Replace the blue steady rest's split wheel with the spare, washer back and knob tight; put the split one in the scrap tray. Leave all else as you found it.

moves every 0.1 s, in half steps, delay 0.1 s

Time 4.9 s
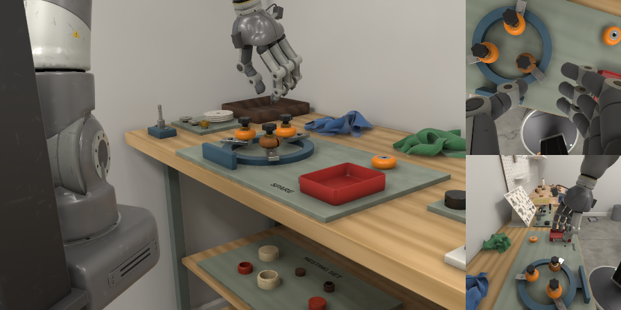C517 R516550542522594525563506423046t500464676i530533678m500533678r470533678e441459450

R492500515517528512500
R497500508507514507500
hold
hold
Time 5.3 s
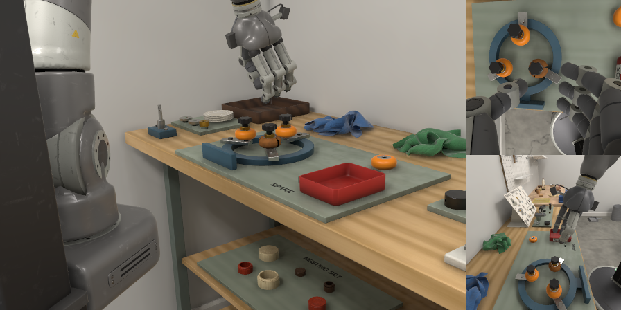C517 R515550545520593530551516416046t500464676i530533678m500533678r470533678e441459450

hold
R500502504500510504500
R501506510499522512500
R504514519496540520500
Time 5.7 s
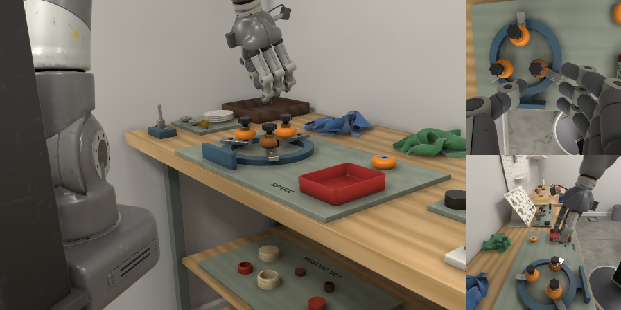C517 R515550545519594529546517413046t500464676i530533678m500533678r470533678e441459450

R506518523493558525500e499530578
R505522529489574527500e500540593
R503526530489584527500e506548595
R507528527489590525500
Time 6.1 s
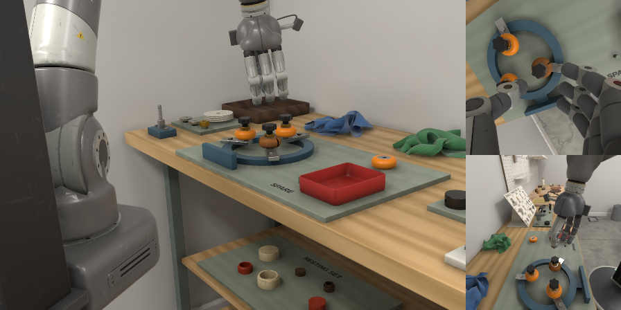C517 R515555551510599513489514402046t500464676i530533678m500533678r470533678e442468471

R505528525490592521500
R504528521490592515500
R502528516493590511500
R501526510495584508500
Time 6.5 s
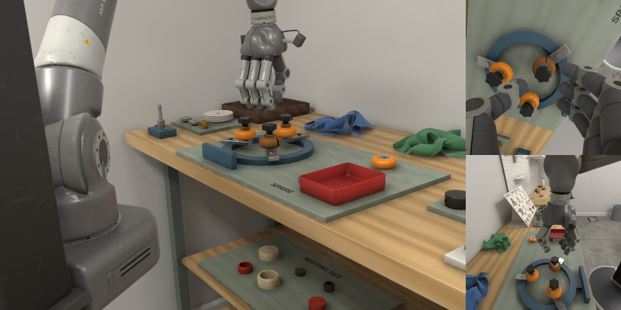C517 R516561555502600502426503432046t500464676i530533678m500533678r470533678e443479487

R502524504496574504500
R502518502498552502500e482532534
R500510502500534502500e477530530
R500504502500516500500e486516517
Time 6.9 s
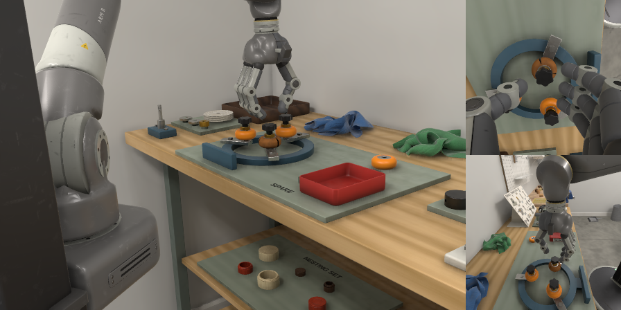C517 R516565556500600500405500469046t500464676i530533678m500533678r470533678e440486494

hold
hold
R500500498
R500502498500500500500
R500510500
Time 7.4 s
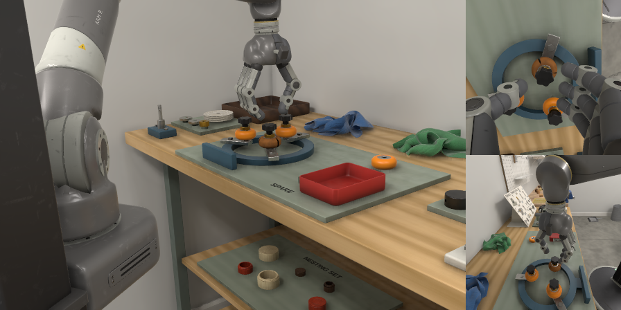C517 R516565556500600499404500471046t500464676i530533678m500533678r470533678e440487495

R500520500e491514513
R500532500e484524520
R500538500t500504500i500496500m500496500r500496500e481530524
R500534500t500511500i500489500m500489500r500489500e486526521
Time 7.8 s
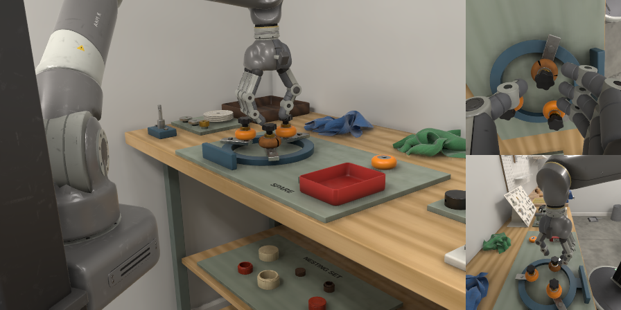C517 R516571556500600499404500471046t500464676i530533678m500533678r470533678e437491499

R500526498t500511500i500489500m500489500r500489500e488518515
Rt500511500i500489500m500489500r500489500e493510507
R502502500t500500499i500501500m500500499r500501500
Rt500509496i500499498m500495497r500499498
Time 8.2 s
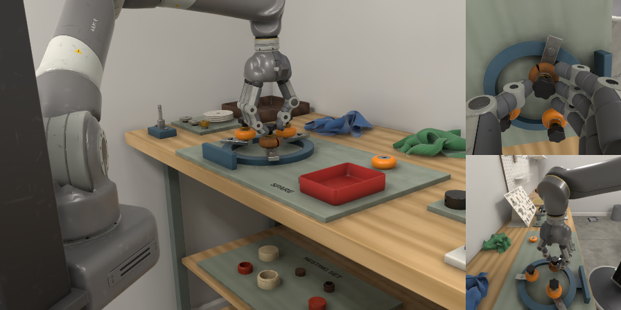C517 R516575556500600500404500471029t500474676i530522678m500526679r470521678e435494501

Rt500519491i500494496m500489495r500494496
Rt500523490i500490496m500485495r500490496
Rt500520491
Rt500521492i500493499m500480495r500493499
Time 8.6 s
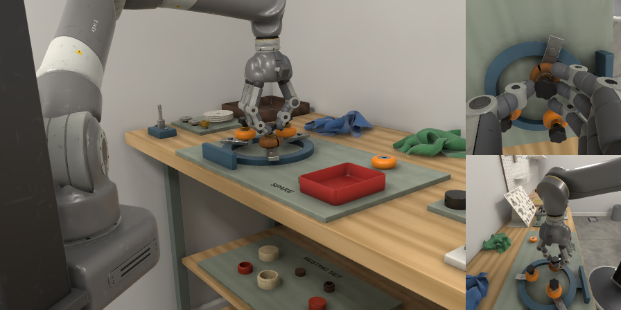C517 R517575556500600499404500471027t500478674i530516674m500528677r470516674e436494501

Rt500521491m500479494
Ri500496500r500496500
Rt500522491m500477494
R496498498502496500500i500498500r500498500
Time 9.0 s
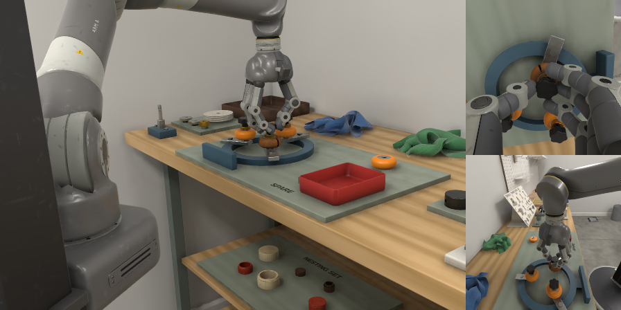C517 R517575556500600499404500471027t500479674i530510674m500529678r470510674e436494501

R496498500502468500500m500476493
R496500500500434500500i500498500r500498500
R494500499500408498500
R494500499500392498500
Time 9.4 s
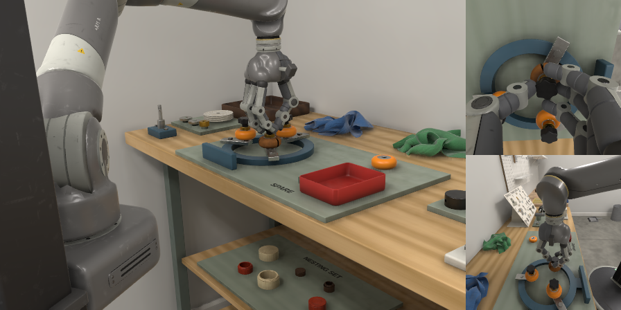C517 R517575556500600500419499442026t500479674i530508674m500528678r470508674e439490498

R494500497500386500500t500520492i500501500m500477494r500501500
R494500497500386500500t500520492m500478494
R494500495500386500500t500519492i500502500m500479494r500502500
R496500496500386500500t500518493
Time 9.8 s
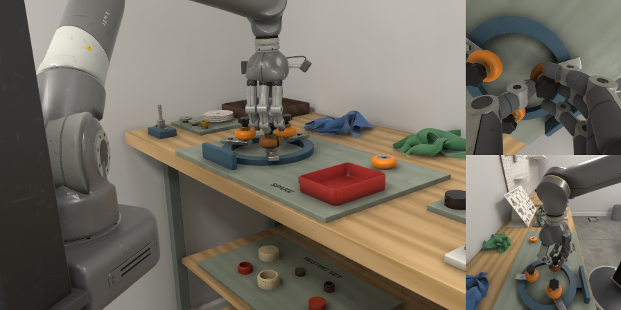C517 R516575557500600500490500401026t500478675i530509674m500528678r470509674e445484492

R496500496502384500500
R497500494502386500500
R499500494500388500500t500519493
R499500494500390500500
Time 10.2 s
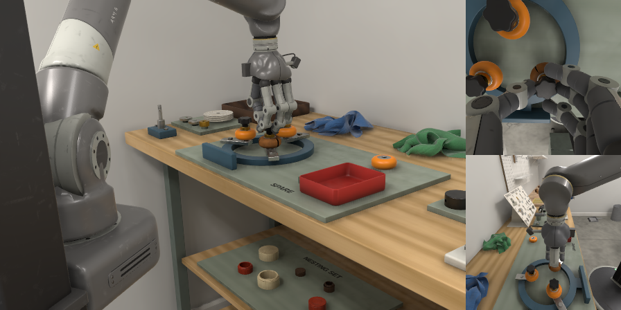C517 R515575557500600500561500421027t500478675i530510674m500528678r470510674e449481488

R501500494500392500500
R501500494500392500500
R503500494500392502500
R505502494500392502500t500517494i500501501r500501501
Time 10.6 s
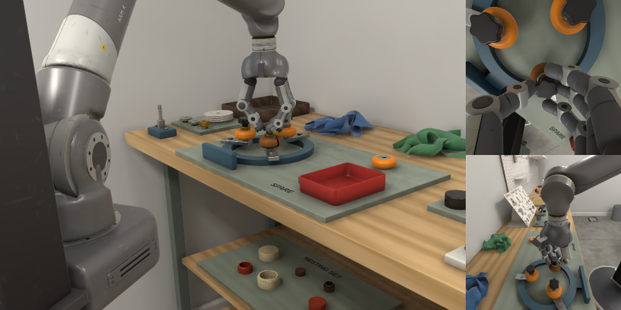C517 R515575556501600500600499501027t500478675i530510674m500528679r470510674e455478482

R505502494500392500500
R504500496500392500500t500516494i500502501m500480494r500502501
R506500497500390500500t500515494
R506502499500392500500
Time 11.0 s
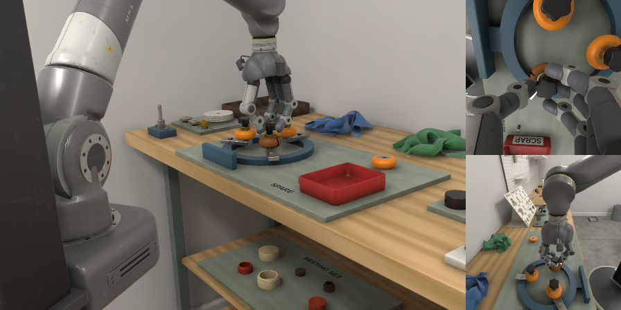C517 R515575555500600500568500573027t500478675i530511675m500528679r470511675e460476478

R506502499498392500500t500514494
R506502501498394500500i500501500r500501500
R504502500500396502500
R504500502500396502500
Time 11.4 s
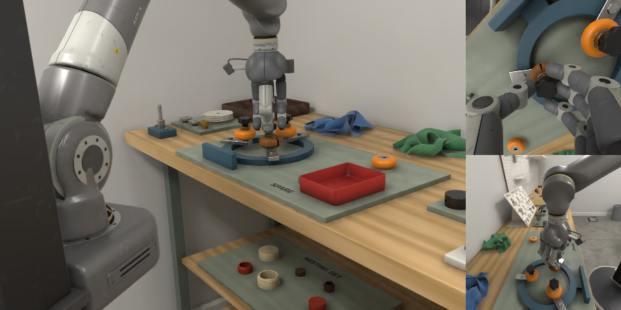C517 R516575555500600500495500600027t500478675i530512675m500528679r470512675e465476475

R504502502500396500500t500517494i500498500m500479494r500498500
R502502502500398500500
R502500502500398500500t500518493m500478493
R500502504498396500500
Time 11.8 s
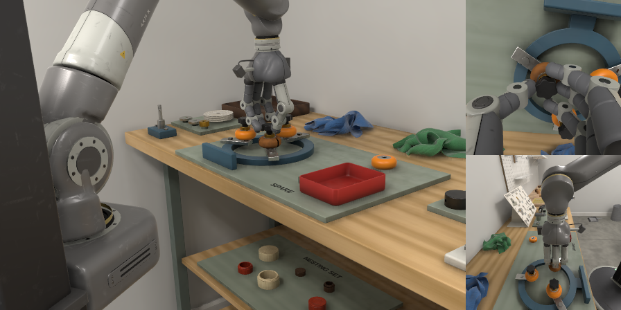C517 R517575555499600500426499567027t500478675i530511675m500528679r470511675e470477473

R500502504500396498500t500515495m500478494
R498502504500398500500t500514495i500501500m500479494r500501500
R498500504500398500500t500513495m500480494
R498502502500404500500t500507497m500490497
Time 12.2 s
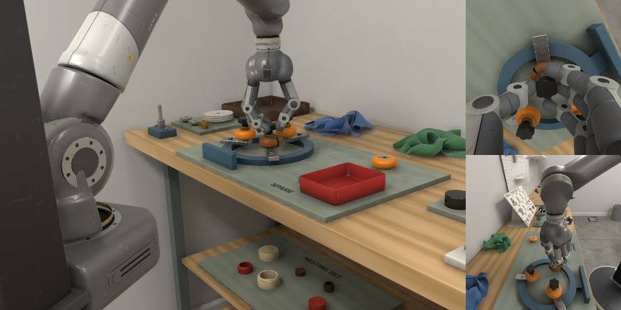C517 R517575556500600500400500496027t500478675i530511675m500528679r470511675e475478471

R496502502500412500500t500501500i500499500m500500501r500499500
R496502500500436500500t500499500i500501500m500502500r500501500
R498502500500472500500t500498500i500503500m500503500r500503500
Rt500497499i500504500m500504499r500504500
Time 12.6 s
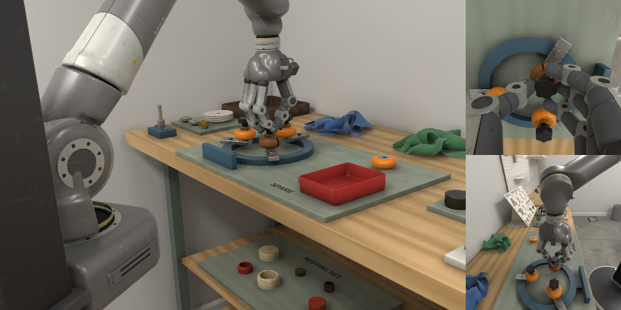C517 R517575556500600500418500443031t500476676i530511675m500530679r470511675e477478470

Rt500493499i500513501m500507499r500513501
R498500500500518500500t500490499i500516502m500505499r500516502
R498498498500550500500t500492501i500514503m500501500r500514503
R496498498500576500500t500496501i500509502m500497500r500509502
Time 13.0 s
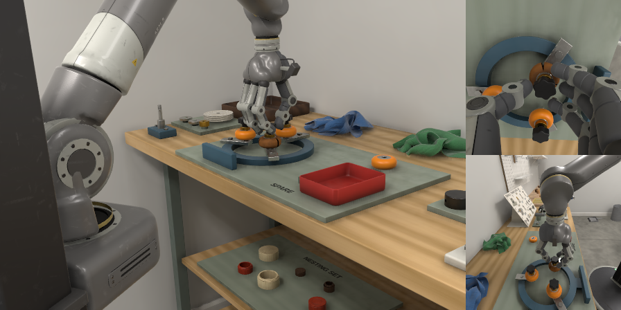C517 R516575556500600500415500447042t500470675i530522676m500535678r470522676e477478470

R498500498500592500500
R500500498500600500500
R502500498500602500500
R500500500500602500500m500499500
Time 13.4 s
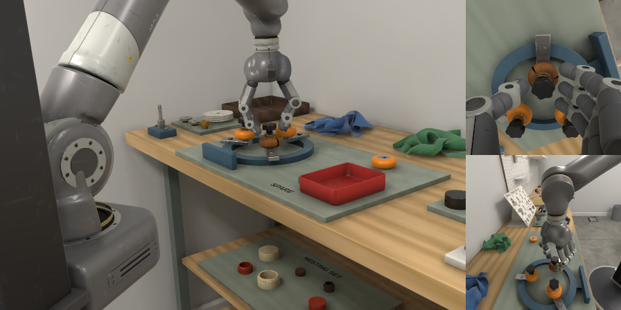C517 R516575556500600500402500520043t500466676i530530678m500532678r470531678e472477472

R500500500498604500500e474498517
R500500500498606500500
R498500500500606500500
R500500498500606500500
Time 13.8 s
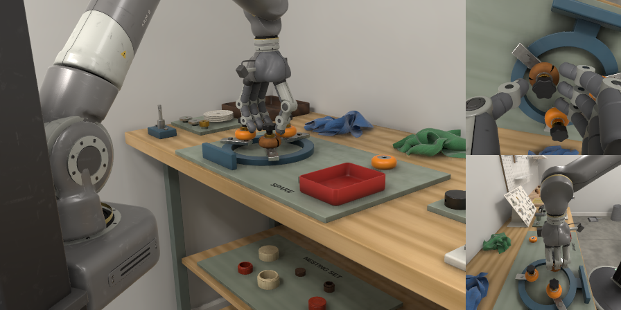C517 R516575556500600500446500584043t500466676i530531678m500532678r470531678e467477475

R500498500500606500500
R500500502500606500500
R500500500500606500500
R500500498500606500500
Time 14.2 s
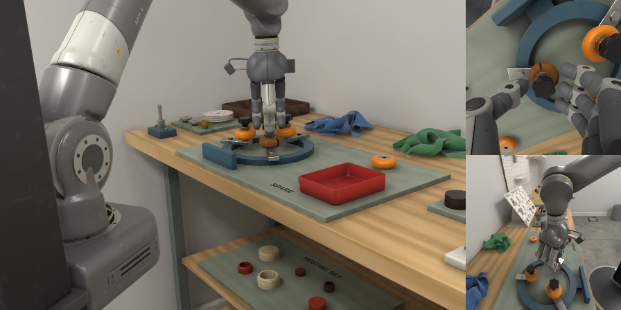C517 R516575556500600500524500597043t500466676i530531678m500532678r470531678e463477478

R498500500500606500500
R498500500500606500500
R500500500500606500500
R500500500500606500500
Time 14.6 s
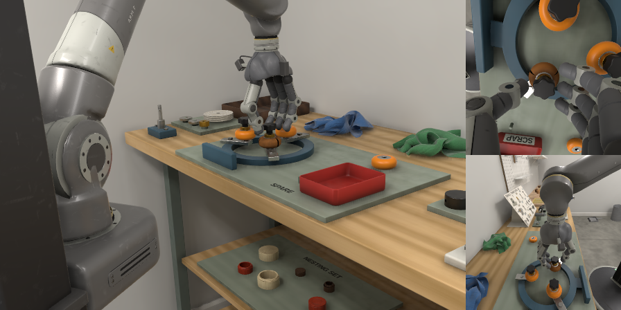C517 R516575556500600500582500558043t500466676i530531678m500532678r470531678e459477480

R500500500500606500500
R500500500500606500500
R500500500500604500500
R500500500500606500500
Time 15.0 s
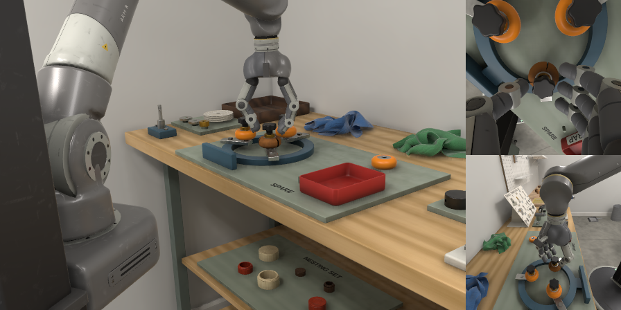C517 R516575556500600501596500471043t500466676i530531678m500532678r470531678e453479484

R500500500500606500500
R500500500498608500500
R500500500498612500500
R500500502500612500500e467522527
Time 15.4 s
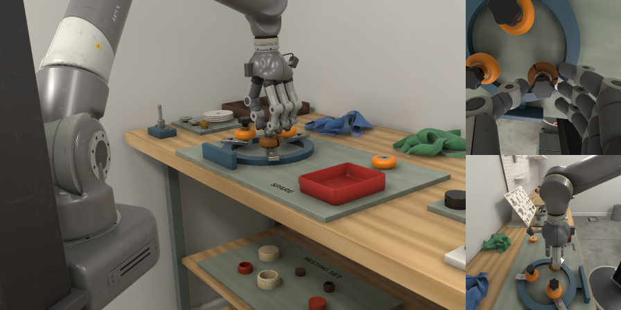C517 R516575556500600500543500410043t500466676i530531678m500532678r470531678e448481489

R500500500500610500500
R500500500500610500500
R502500500500612500500
R502502500498612500500
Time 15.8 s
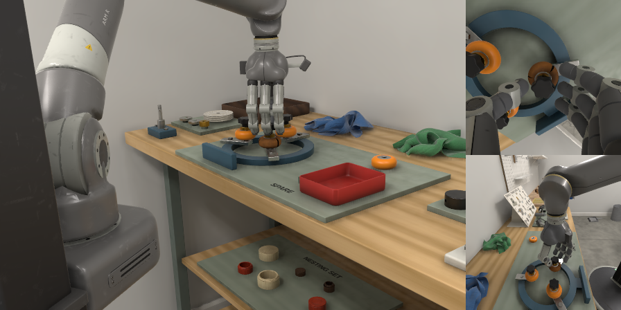C517 R516575556500600500461500408043t500466676i530531678m500532678r470531678e441487494

R500502500498606500500
R500500500500592500500
R500500498500570500500t500505500i500496501m500494500r500496501e475530525
R504500498500540500500
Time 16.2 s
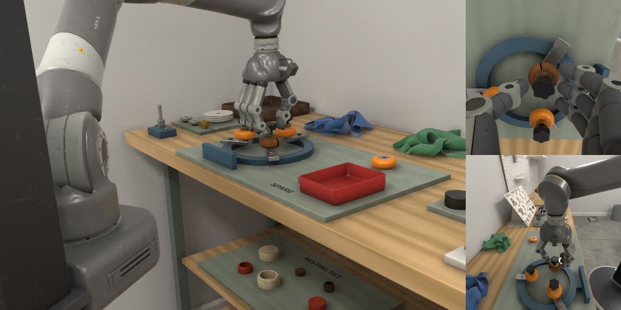C517 R516575556500600500408500460042t500466676i530531678m500532678r470531678e435493500

R504502502500516500500t500505500i500495500m500494500r500495500e491520513
Rt500505500i500494500m500494500r500494500
Rt500505500m500499500
Rt500502499i500499499m500497499r500499499
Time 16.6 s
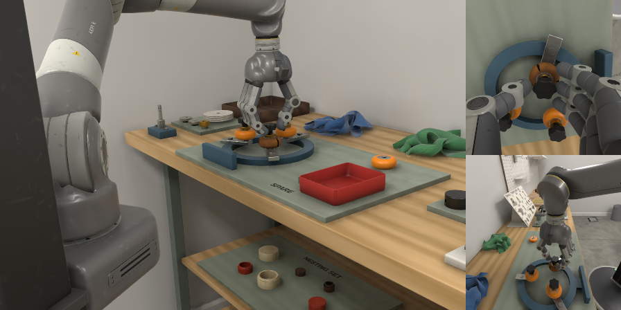C517 R516575556500600500404500472032t500472676i530524678m500527679r470525678e434496502

Rt500507497i500497498m500494497r500497498
R500500500t500513495i500494498m500489497r500494498
R500500500500498500500t500514495i500494498m500489497r500494498
R500498500500472500500t500511496i500497499m500490497r500497499
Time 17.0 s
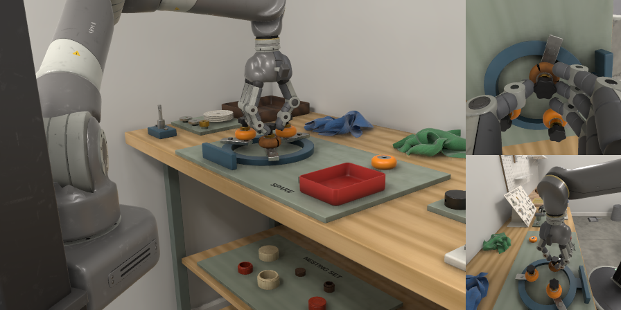C517 R517575556500600500404500471029t500476675i530519676m500528678r470519676e434496502

R498498500500440498500t500509498i500498500m500489498r500498500
R498498500500414498500t500508498i500500501r500500501
R498498500500396500500t500507498m500490498
R498500500500388500500t500507498i500501500r500501500
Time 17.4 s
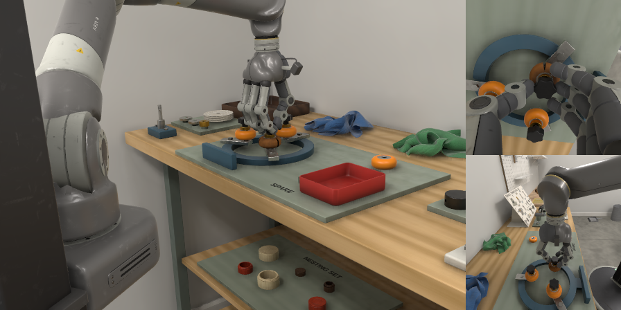C517 R516575556500600500430500429029t500475675i530518677m500527679r470518677e437492499

R498500500500388500500m500491498
R498498500500388500500t500506498i500501500r500501500
R498500500500386500500m500492498
R496500498500388500500
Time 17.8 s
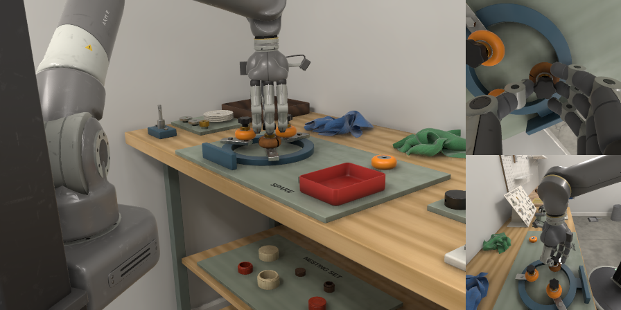C517 R516575556500600500519500402029t500475675i530519677m500527679r470519677e444484492

R496500498500388500500t500507498m500491498
R498500498502390500500
R498498498502392500500
R498500496500394500500
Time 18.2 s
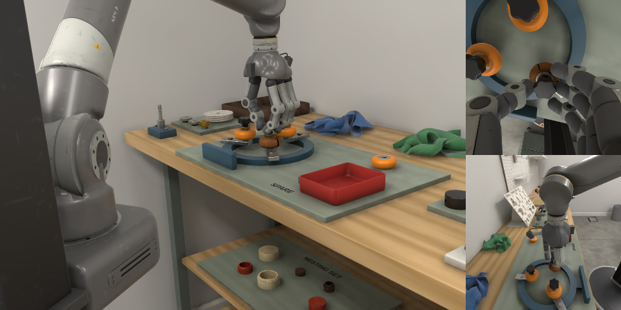C517 R515575556500600500580500440029t500475675i530519677m500527679r470519677e449481487

R498500496500394500500
R500500496500394502500
R500500496500394502500
R500500496500392500500
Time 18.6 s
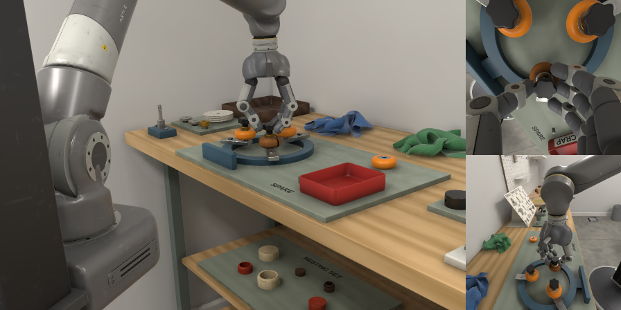C517 R515575556500600500596500527029t500475675i530519677m500528679r470519677e456478482

R500500496500392500500
R502500496500394500500
R502500498500394500500
R502500498498394500500
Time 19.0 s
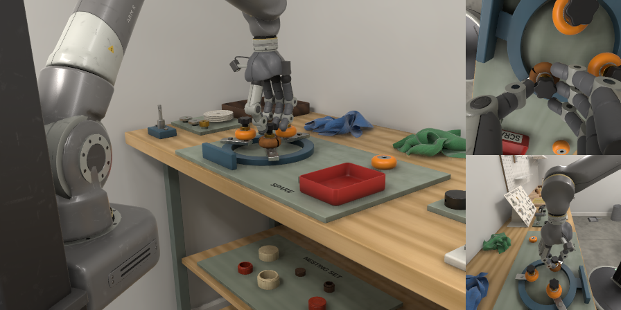C517 R515575555500600501546499589029t500475675i530519677m500528679r470519677e460476478

R504500498498394500500
R504500498500394502500
R502500498500396502500
R502500500500396500500
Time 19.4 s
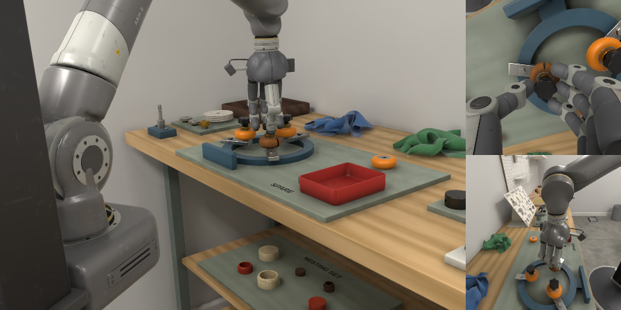C517 R516575555499600500468500595029t500475675i530519677m500528679r470519677e466476475

R502500500500398500500
R502500500500398500500
R502500502500398500500
R500500502500398498500
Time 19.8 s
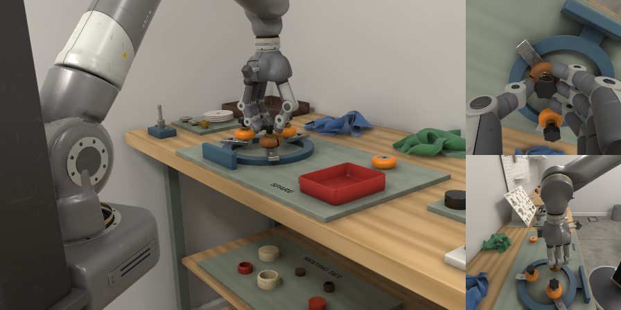C517 R516575556499600500410499544029t500475675i530519677m500528679r470519677e470477473

R500500502500398498500e511502495
R500500502498398500500
R500500502498402500500t500503499m500494498
R500500502500412500500t500501500m500499500
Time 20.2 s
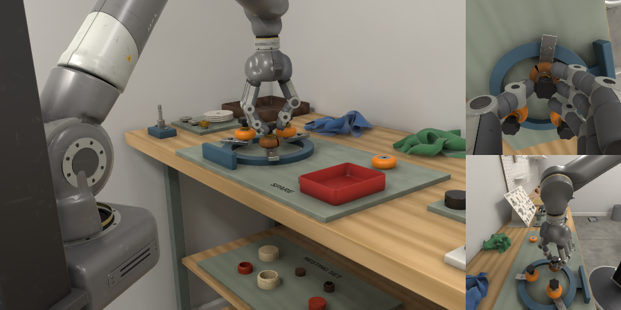C517 R516575556500600499402500479029t500475675i530519677m500528679r470519677e473477472

R500500500500434500500t500499500i500502500m500501500r500502500
R500500500500468500500t500497500i500503500m500503500r500503500
Rt500496500i500504500m500504500r500504500
Rt500493500i500509501m500506500r500509501
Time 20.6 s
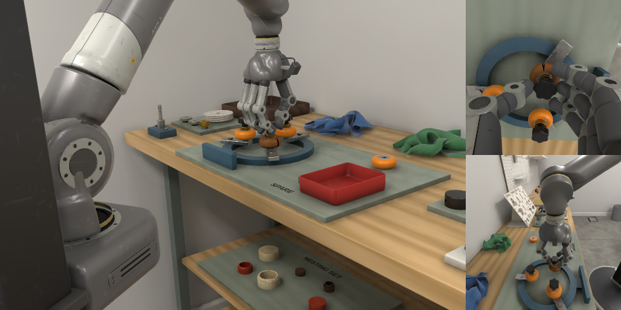C517 R516575556500600500418500443035t500473676i530521677m500531679r470521677e475478471

R498500500500516500500i500509501m500502499r500509501
R498500498500546500500m500500499
R496498498500574500500i500504501r500504501
R498498498500592500500t500499500
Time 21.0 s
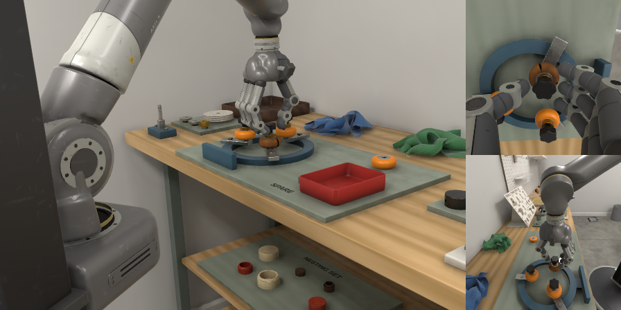C517 R516575556500600500404500471042t500467676i530530678m500533678r470530678e473477471

R500500500500600500500i500502500m500499500r500502500
R500500500500600500500i500501500r500501500
R500498500500600500500
R500498500500604498500
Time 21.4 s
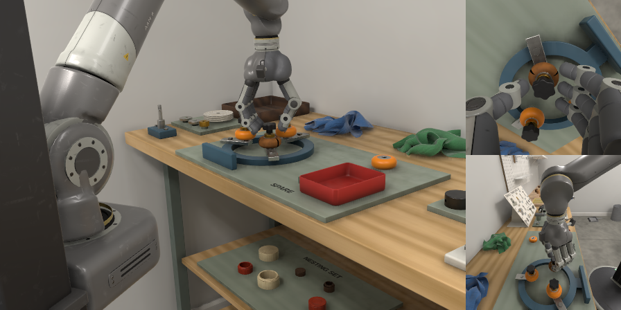C517 R516574556499600500411500545042t500467676i530531678m500532678r470531678e469477474

R500500500500606500500
R498500500500606500500
R500500498500606500500
R500500498500606500500
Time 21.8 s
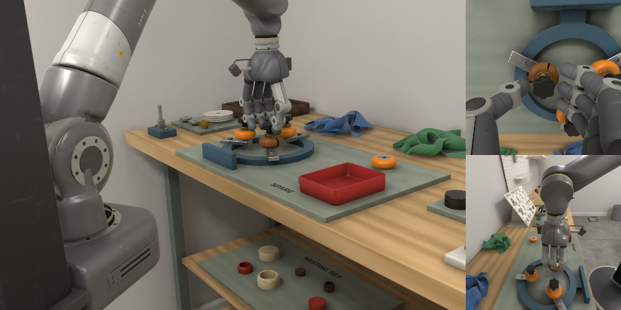C517 R516574556500600500472500596042t500467676i530531678m500532678r470531678e465477476

R500500500500606500500
R498502500500606500500
R498500500500606500500
R500500500500606500500
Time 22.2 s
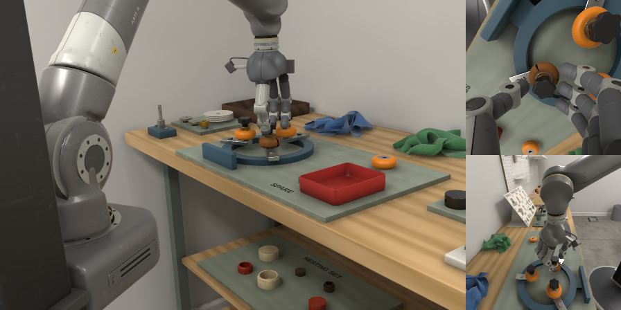C517 R516575556500600500550500587042t500467676i530531678m500532678r470531678e461477479

R500500500500606500500
R500500500500606500500
R500500500500606500500
R500500500500606500500
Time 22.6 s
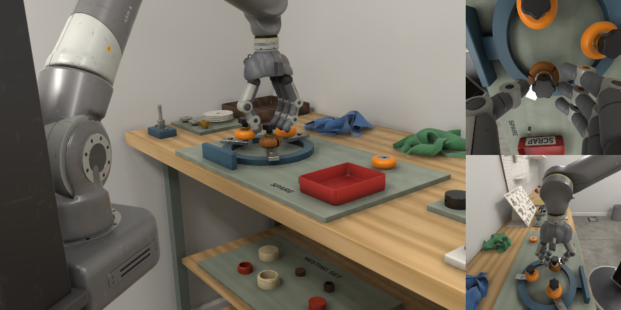C517 R516574556500600500597500523042t500467676i530531678m500532678r470531678e456478482

R500500500500606500500
R500500500500606500500e470510521
R500500502500606500500
R500500502500608500500
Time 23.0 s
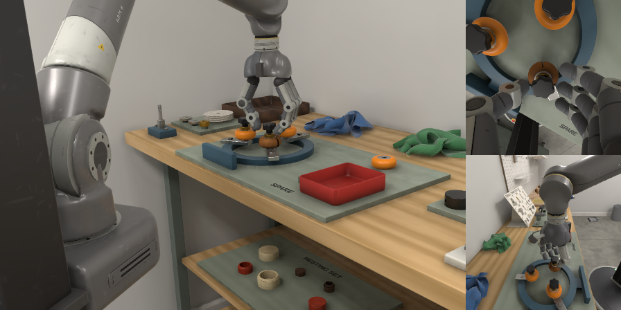C517 R516574556500600500589500454042t500467676i530531678m500532678r470531678e452479485

R500500500500610500500
R500500498500610500500
R500500500498610500500
R500500500498612500500
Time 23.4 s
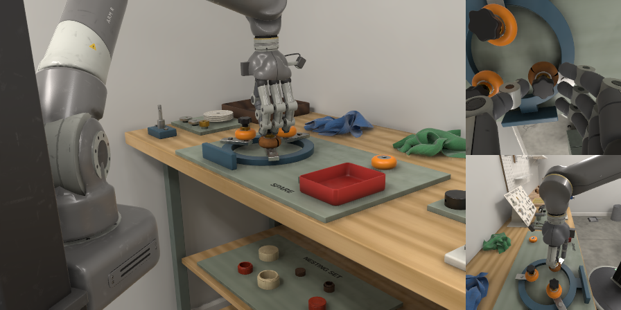C517 R516574556500600500515500401042t500467676i530531678m500532678r470531678e445483491

R500502500500612500500
R502500500500610498500
R502500500500610500500
R500500500500608500500
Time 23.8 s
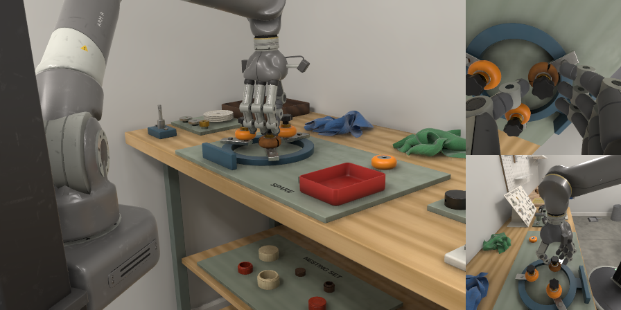C517 R516574556500600500435500424042t500467676i530531678m500532678r470531678e438489497

R500500498500594500500
R500500500500574500500t500505500i500495500m500494500r500495500
R502502500500544500500e488524519
R504500500500516500500i500495500m500494500r500495500
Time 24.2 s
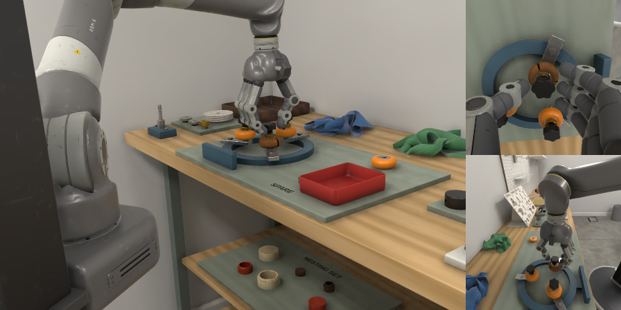C517 R516574556500600500405500468037t500469676i530529678m500529678r470529678e435494500

R502500500t500505500i500495500m500498500r500495500
R502500500500500500500t500505500i500495500m500500499r500495500
R502500500t500501500i500500499m500497499r500500499
Rt500503499i500500499m500495499r500500499
